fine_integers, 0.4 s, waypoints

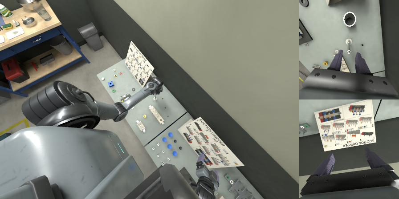R 363 -300 394, 71 0 -71, 0 100 0, 94. L 460 298 177, 0 0 -100, 87 -50 0, 40. Base. Head 53 71. Camera 191 42 1064, 19 26 -95, 80 -60 0
36294,-30012,39365,-4,23567,43,9400,45959,29811,17663,-27205,-15684,-1,4015,0,0,0,9309,12443

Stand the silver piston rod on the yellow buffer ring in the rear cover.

36282,-30028,39342,-5,23567,43,9400,45896,29870,9137,-27200,-15679,2,4015,-3,2,0,9309,12443
